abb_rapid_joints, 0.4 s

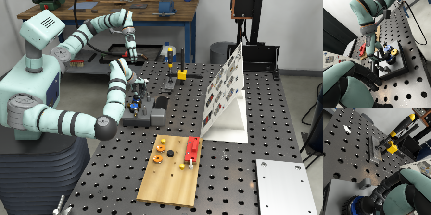R joints 90 32 -51 106 91 -101 72, 506 58 92, 0 -1 -100, 72 69 -1, 0, tips 4 34 101, 17 43 103, 4 43 104. L joints 80 92 -38 110 149 -88 0, 469 247 192, 0 0 -100, -36 93 0, 35, tips 13 -16 104, 18 -63 105, 3 -63 105. Torso joints 150. Camera 640 -1134 814, -2 83 -55, 100 -1 -5
T_ROB_R: MoveAbsJ [89.8,32.4,-50.9,105.8,91.2,-100.9,72.5], vmax, fine, tool0;
T_ROB_R: g_MoveTo 0.0;
T_ROB_R: Set_thumb [3.9,34.5,101.1];
T_ROB_R: Set_index [17.0,43.3,103.3];
T_ROB_R: Set_middle [3.7,43.0,103.7];
T_ROB_L: MoveAbsJ [79.8,92.4,-38.4,110.4,149.4,-87.7,0.5], vmax, fine, tool0;
T_ROB_L: g_MoveTo 34.7;
T_ROB_L: Set_thumb [12.9,-15.8,104.4];
T_ROB_L: Set_index [17.7,-62.9,105.1];
T_ROB_L: Set_middle [3.5,-63.3,105.2];
Set_torso [150.2];

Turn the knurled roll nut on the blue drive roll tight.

T_ROB_R: MoveAbsJ [108.3,27.7,-70.4,102.6,103.3,-124.2,142.5], vmax, fine, tool0;
T_ROB_R: Set_thumb [14.3,47.5,96.7];
T_ROB_R: Set_index [16.9,34.6,99.9];
T_ROB_R: Set_middle [3.7,36.5,102.0];
T_ROB_L: MoveAbsJ [79.5,92.7,-38.3,110.7,149.5,-87.4,0.2], vmax, fine, tool0;
T_ROB_L: g_MoveTo 34.8;
T_ROB_L: Set_thumb [13.0,-15.4,104.4];
T_ROB_L: Set_index [17.7,-63.0,104.5];
